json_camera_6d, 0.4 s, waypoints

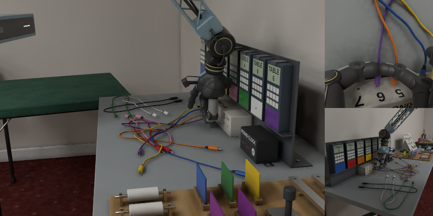R 147 34 1301, -10 86 51, -16 -52 84, 0, tips 0 -12 158, 30 94 176, 0 8 161, -30 94 176. Base. Camera 411, -3 -96 -27
{"arm": {"position": [0.147, 0.034, 1.301], "rotation": [-0.982, 0.002, -0.187, -0.161, -0.516, 0.842], "gripper": 0.000, "thumb": [0.000, -0.012, 0.158], "index": [0.030, 0.094, 0.176], "middle": [0.000, 0.008, 0.161], "ring": [-0.030, 0.094, 0.176]}, "base": [0.000, 0.000, 0.000]}

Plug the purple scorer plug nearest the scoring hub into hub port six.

{"arm": {"position": [0.153, 0.032, 1.300], "rotation": [-0.981, 0.009, -0.193, -0.170, -0.515, 0.840], "gripper": 0.000, "thumb": [0.000, 0.007, 0.146], "index": [0.030, 0.096, 0.176], "middle": [0.000, -0.021, 0.138], "ring": [-0.030, 0.096, 0.175]}, "base": [0.000, 0.000, 0.000]}
